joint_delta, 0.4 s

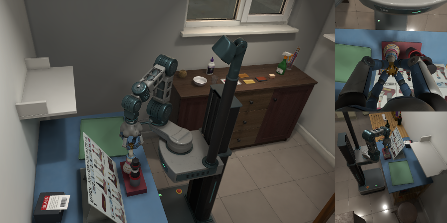R joints 58 -97 -14 130 1 64 -8, 340 14 211, 0 0 -100, 68 73 0, 25, tips 0 -20 156, 23 0 157, 0 23 156, -21 0 156. Torso joints 591. Base. Camera 542 1027 1211, -28 -75 -60, -95 29 8

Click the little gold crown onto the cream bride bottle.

R502503503504497492498485t500521488i464500477m500466479r532500479 B500500500
